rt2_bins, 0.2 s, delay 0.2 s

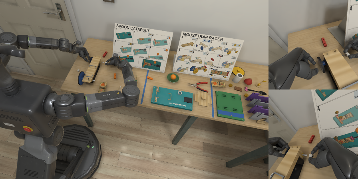R 573 -247 41, -4 85 -52, 99 -1 -11, 3, tips 15 34 125, 15 60 126, 7 44 67, -10 41 59, -21 41 53. L 575 -93 42, -18 -47 -87, -98 0 21, 5, tips 15 -32 125, 16 -61 126, 6 -43 74, -10 -40 66, -22 -39 59. Base. Camera -276 -606 1023, 55 9 -83, 19 -98 2

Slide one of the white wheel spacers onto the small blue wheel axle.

0 129 133 128 127 129 130 255 128 128 128 128 128 128 128 128 128 128 128 128 128 128 128 129 123 128 128 128 128 241 128 128 128 128 128 128 128 128 128 128 128 128 128 128 128 128 128 128
